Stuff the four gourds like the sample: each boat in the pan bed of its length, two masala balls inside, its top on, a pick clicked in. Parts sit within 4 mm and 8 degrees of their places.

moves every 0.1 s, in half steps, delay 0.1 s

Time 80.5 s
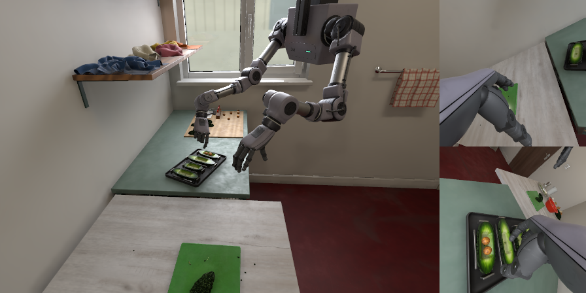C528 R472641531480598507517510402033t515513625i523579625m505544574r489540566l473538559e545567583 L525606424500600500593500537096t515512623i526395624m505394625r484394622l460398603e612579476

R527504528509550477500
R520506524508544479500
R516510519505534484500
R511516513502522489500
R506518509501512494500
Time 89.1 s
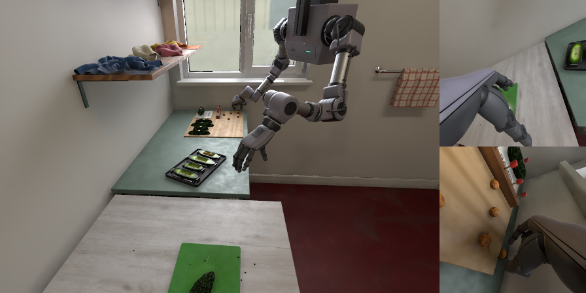C528 R533657716520581555406500534017t515524624i522569625m505544574r489540566l473538560e609565689 L525606424500600500593500537096t515512623i526395624m505394625r484394622l460398603e612579476

R502524515t500498500m500500501r500500501l500500501
R503518511m500500501r500500501l500500501
hold
R502504504i500501500
hold
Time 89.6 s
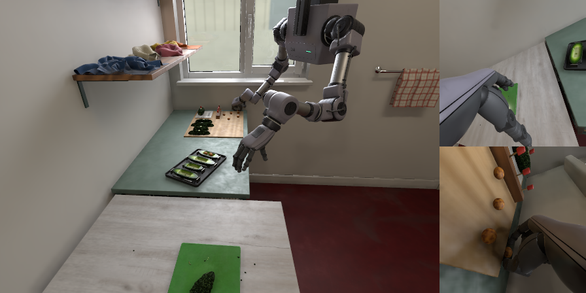C528 R533661719520581555406500534017t515524624i522569625m505544574r489540566l473538560e608568687 L525606424500600500593500537096t515512623i526395624m505394625r484394622l460398603e612579476

hold
Rt500501500i500499500
R500500500t500504500i500496500
hold
Rt500504500i500496500
Rt500503500i500496500
Rt500503500i500496500
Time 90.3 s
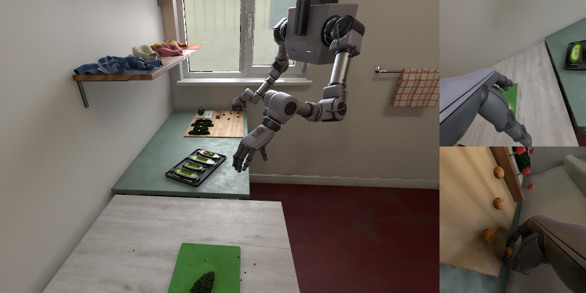C528 R533661719520581555406500534011t515528624i522565625m505544574r489540566l473538560e608568687 L525606424500600500593500537096t515512623i526395624m505394625r484394622l460398603e612579476

Rt500503500i500496500
Rt500501500i500500501
Rt500503499i500496499m500500499
Rt501507498i500492497m500500497r500500497l500500498
R501498498t501509498i499491497
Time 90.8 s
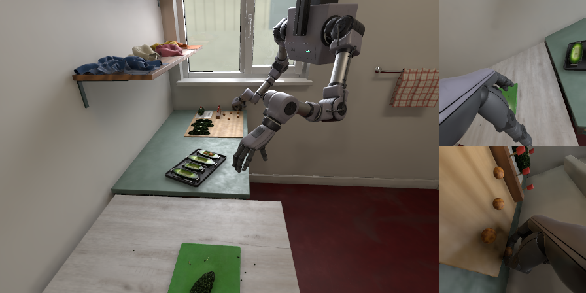C528 R533661719520581555406500534008t515530624i522562626m505544574r489540566l473538560e608568687 L525606424500600500593500537096t515512623i526395624m505394625r484394622l460398603e612579476

R498486492m500500497r500500497l500500497
R493470484t501505499i500496499m500500497r500500497
R489452468t501504499m500500497l500500498
R488436451498496499500m500500497r500500497l500500498
R491436427496490500500i500495498m500500497r500501498l500501498
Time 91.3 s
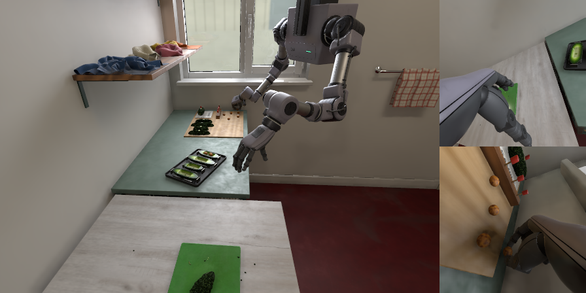C528 R532654714519582555406500534007t515530624i522561625m505544569r489540561l473538556e609562692 L525606424500600500593500537096t515512623i526395624m505394625r484394622l460398603e612579476

R493440404492484502500t501506499i500494498
R497452386489478503500t501508498i499493498m500501498r500501498l500501498
R501464379487472502500t501509498i499492498m500501498r500501498
R505474377485466502500t501510497i499491497m500501497r500501498l500501498
R506482375481462500500i499489496r500501498
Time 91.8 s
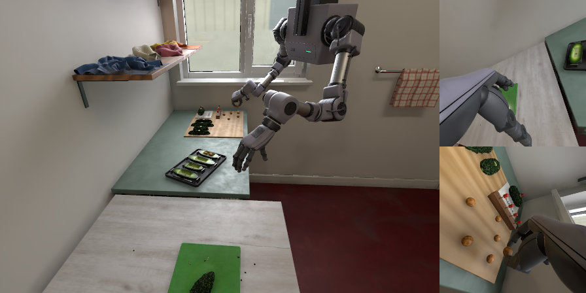C528 R530641687508586550401500515007t515531624i522561625m505545565r488542558l473539553e617561690 L525606424500600500593500537096t515512623i526395624m505394625r484394622l460398603e612579476

R507486373478456501500t502510497l500501499
R505488372475452499500l500501499
R507490378474450496500i499490497
R504490381474446493500
R502490384472444492500
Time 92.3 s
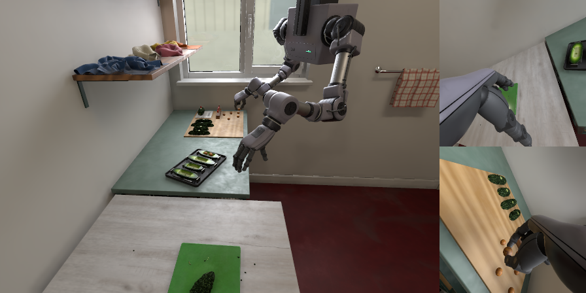C528 R531638655493594533403501475007t514531624i522561625m505545563r488543556l472540551e628567678 L525606424500600500593500537096t515512623i526395624m505394625r484394622l460398603e612579476

R501490391473444491500
R500492400475446487500
R500492404477448484500
R499492413480450483500
R498492422483454485500
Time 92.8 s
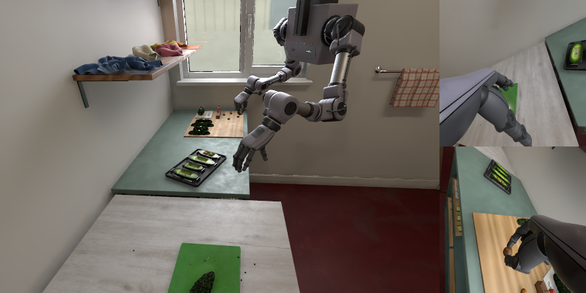C528 R532635627493599509426501433007t515531624i522561625m505545563r488543556l472540551e623574673 L525606424500600500593500538096t515512623i526395624m505394625r484394622l460398603e612579476

R501494437487466487500
R501496449492478490500
R500498469494488494500
R498500487497496498500
hold
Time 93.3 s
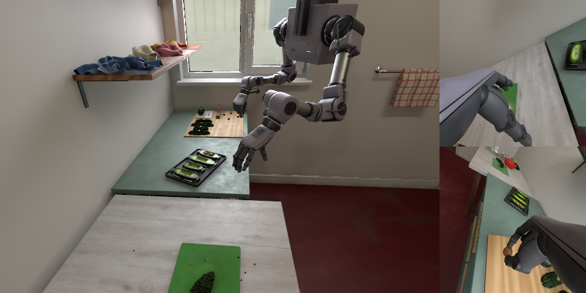C528 R532634614500600500443500418007t515531624i522561625m505545563r488543556l472540551e618580668 L525606424500600500593500538096t515512623i526395624m505394625r484394622l460398603e612579476

hold
B501501500
B503508503
R500500500 B507519509
B511533515
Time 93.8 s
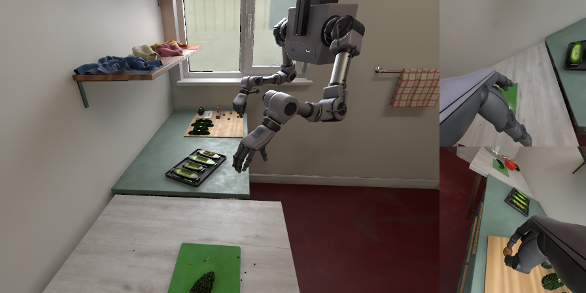C528 R532634612500600500443500418007t515531624i522561625m505545563r488543556l472540551e617580665 L526606422500600500593500538096t515512623i526395624m505394625r484394622l460398603e613579473

B515545521
B518554524
B520558527
B520559527
B519556526
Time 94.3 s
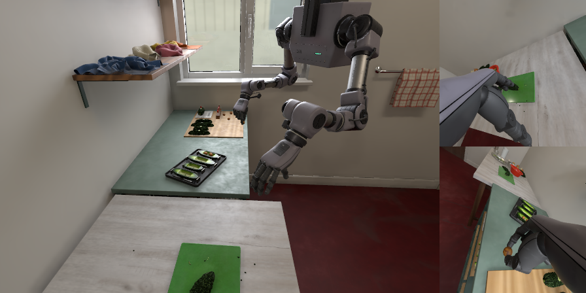C528 R532634577500600500450500413007t515531624i522561625m505545563r488543556l472540551e611580635 L541606387500600500589500545096t515512623i526395624m505394625r484394622l460398603e625579444

B517550523
B514539518
B510526512
B505512506
hold
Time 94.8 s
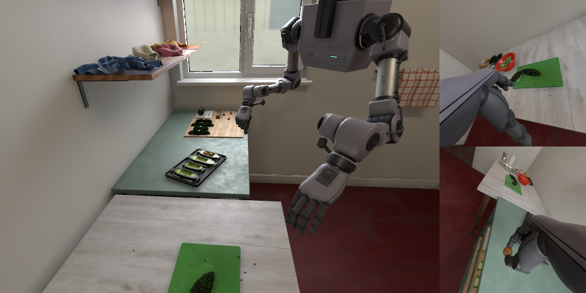C528 R533634548500600500456500410007t515531624i522561625m505545563r488543556l472540551e609580615 L556606359500600500586500551096t515512623i526395624m505394625r484394622l460398603e634579424

hold
hold
hold
hold
hold
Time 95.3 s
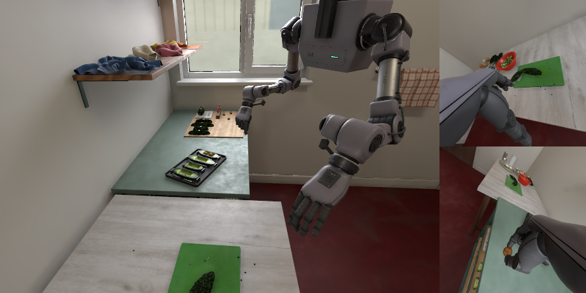C528 R533634549500600500456500410007t515531624i522561625m505545563r488543556l472540551e609580615 L556606360500600500586500551096t515512623i526395624m505394625r484394622l460398603e634579425

R478502489
R459504480500498500500
R452504475502490504500t503510498i499489496m500500499
R457504478504480509500
R450508474505470515500
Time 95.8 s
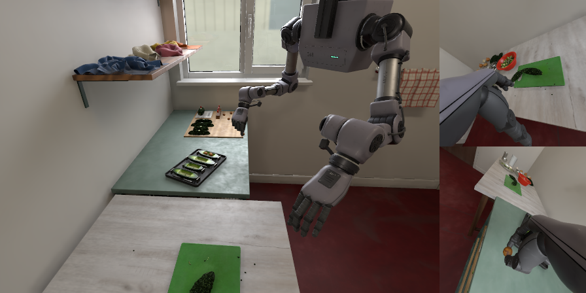C528 R525635545498600501461500408007t515531624i522561625m505545563r488543556l472540551e601585609 L556606360500600500586500551096t515512623i526395624m505394625r484394622l460398603e634579425

R440508468505462519500
R429508464504454521500
R424508463503450523500
R420508463502450524500
R421510461499448525500
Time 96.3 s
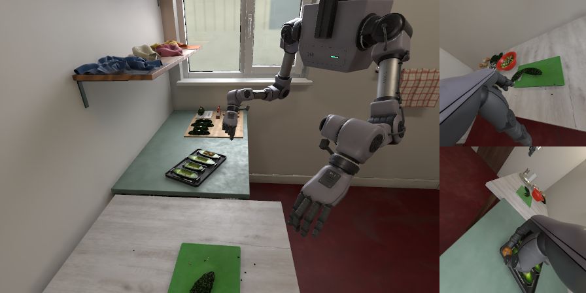C528 R507637536480598500499500400007t516531624i522560625m505545562r488543556l472540551e584591597 L556606360500600500586500551096t515512623i526395624m505394625r484394622l460398603e634579425

R421512461497448524500
R420512463494448525500
R420512466493450524500
R420514466488450523500
R422516467488450521500
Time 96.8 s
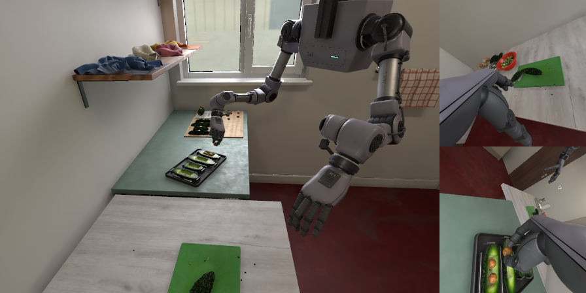C528 R486641526463591482543500410007t516531624i522560625m505545562r488543556l472540551e562589584 L556606360500600500586500551096t515512623i526395624m505394625r484394622l460398603e634579425

R423518469488450521500
R434520474488458516500
R450522479490466513500
R472524488493478508500
R487526494497488505500
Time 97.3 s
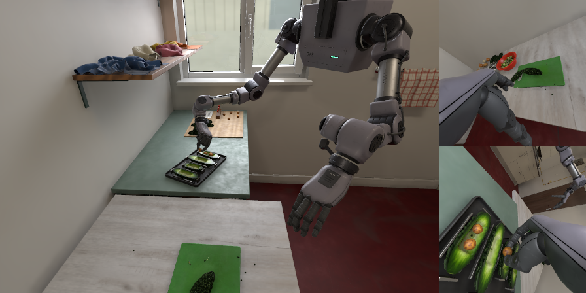C528 R469645518462582458574500432007t516531624i522560625m505545562r488543556l472540551e540579570 L556606360500600500586500551096t515512623i526395624m505394625r484394622l460398603e634579425

hold
R500506500
hold
hold
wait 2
Rt501511497i499490497
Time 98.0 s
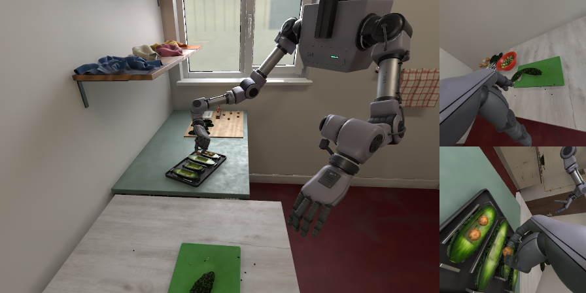C528 R468648517462581456576500435007t516531624i522560625m505545562r488543556l472540551e539578568 L556606360500600500586500551096t515512623i526395624m505394625r484394622l460398603e634579425

hold
hold
hold
hold
R501500503
hold
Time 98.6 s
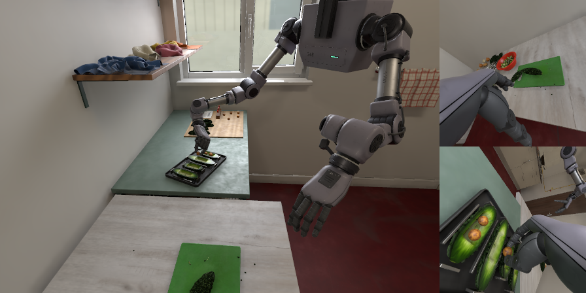C528 R468648517462581456576500435007t515531624i522561626m505545562r488543556l472540551e539578568 L556606360500600500586500551096t515512623i526395624m505394625r484394622l460398603e634579425

hold
hold
R499516497
R500530496
R500532496
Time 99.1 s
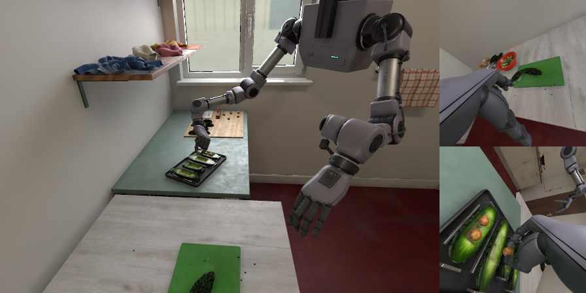C528 R468650517462581456576500435007t515531624i522561626m505545562r488543556l472540551e537577567 L556606360500600500586500551096t515512623i526395624m505394625r484394622l460398603e634579425

R498524499
R499514502
hold
hold
hold
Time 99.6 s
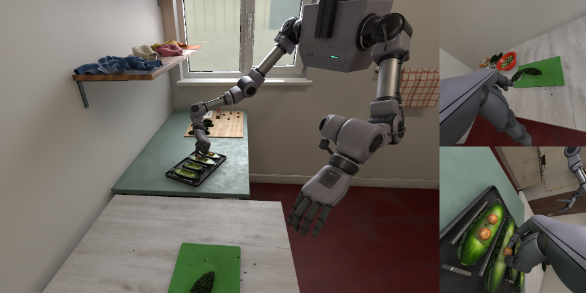C528 R468654517462581456576500435007t515531624i522561626m505545562r488543556l472540551e535575564 L556606360500600500586500551096t515512623i526395624m505394625r484394622l460398603e634579425

Rt501508498i499492497
Rt501503499i500497499
Rt500499500i500501500
hold
Rt500499500i500501500
Rt500499500
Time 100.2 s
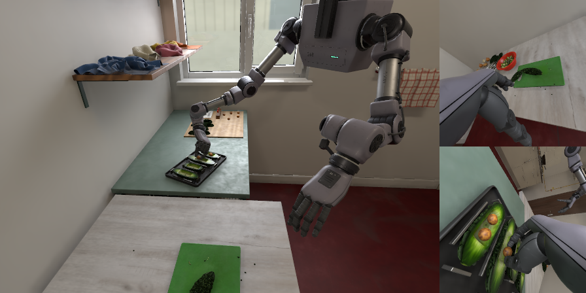C528 R468654517462581456576500435009t515529624i522562626m505545562r488543556l472540551e535575564 L556606360500600500586500551096t515512623i526395624m505394625r484394622l460398603e634579425

Rt500498500i500502500
Ri500501500
Ri500502500m500499502r500499501l500499501
Rt500501500i500501500m500499506r500499505l500499504
Rm500500507r500498506l501498505
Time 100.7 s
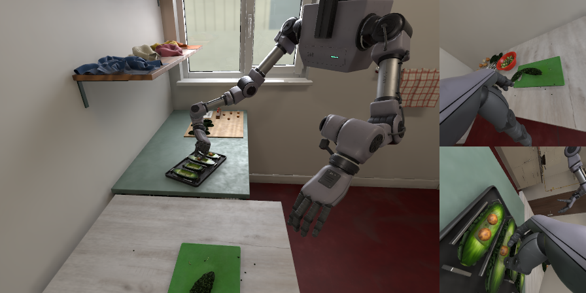C528 R468654517462581456576500435012t514527624i522564626m505544563r488542557l472540552e535575564 L556606360500600500586500551096t515512623i526395624m505394625r484394622l460398603e634579425

Rm500500506r500498506l500498506
Rm500500506r500499505
R500498500t500498500i500501500l500500503
R500492500t500495500i500505500r500500502
R501484503t501494500i501506500m500500501r500500501l500500501
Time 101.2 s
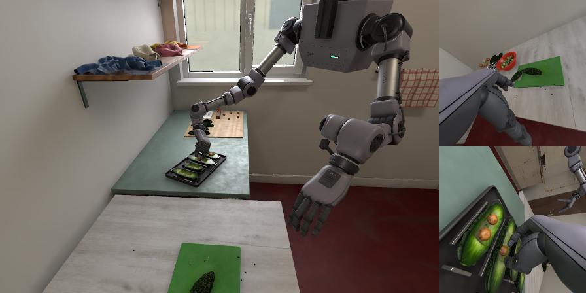C528 R468654517462581456576500435012t514528624i522565626m505544573r489540565l473538559e536575565 L556606360500600500586500551096t515512623i526395624m505394625r484394622l460398603e634579425

R504472512
R510468525499500497500
R514474532502506492500t500499500
R515488533508514484500
R519496538513526475500
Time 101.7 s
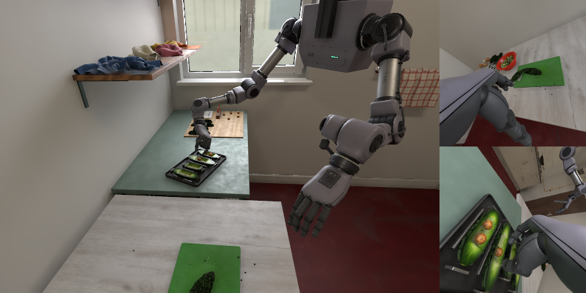C528 R470648522464583459574499432020t515522624i523571626m505544574r489540566l473538560e542580574 L556606360500600500586500551096t515512623i526395624m505394625r484394622l460398603e634579425

R524496550518534466500
R529498564520538463500
R532498574521540461500
R538498579522542460500
R542498582522544460500
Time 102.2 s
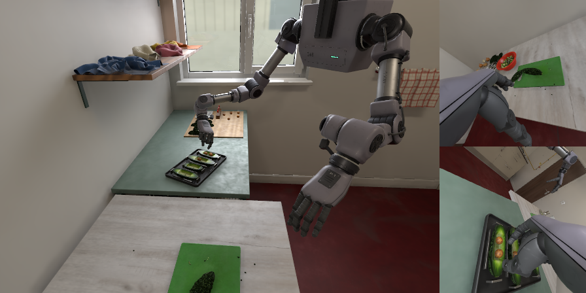C528 R478648538483597483547493412020t515522624i523571626m505544574r489540566l473538560e548582587 L556606360500600500586500551096t515512623i526395624m505394625r484394622l460398603e634579425

R542500582523544462500
R542500582523546462500
R541502579524546465500
R542502582524548465500
R544502578522548467500
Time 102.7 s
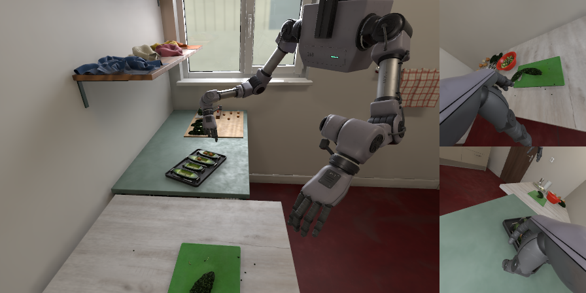C528 R491648561514599505506504400020t515522624i523571626m505544574r489540566l473538560e555580604 L556606360500600500586500551096t515512623i526395624m505394625r484394622l460398603e634579425

R544500578524548468500
R544502578526548469500
R540502576526548469500
R539502575525550471500
R539502575526552473500
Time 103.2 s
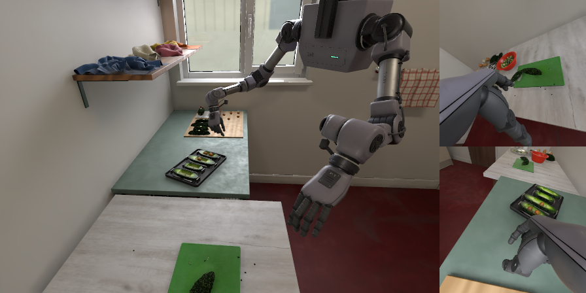C528 R503648581545588513468529410020t515522624i523571626m505544574r489540566l473538560e561572620 L556606360500600500586500551096t515512623i526395624m505394625r484394622l460398603e634579425

R540504576527552474500
R538504572526550476500
R536502571526552476500
R534502575528552477500
R532502574529552480500
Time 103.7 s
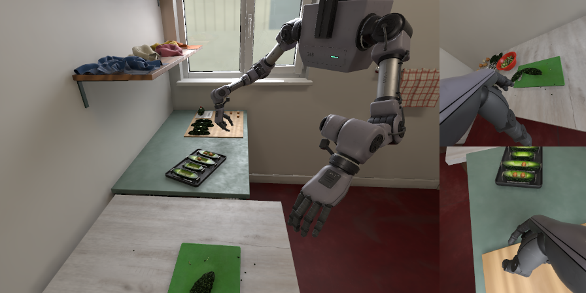C528 R514648600568573505442558442020t515522624i523571626m505544574r489540566l473538560e565562633 L556606360500600500586500551096t515512623i526395624m505394625r484394622l460398603e634579425

R532502571529552483500
R530502570530552485500
R529502572530552485500
R527500570530554485500
R526500572531554488500
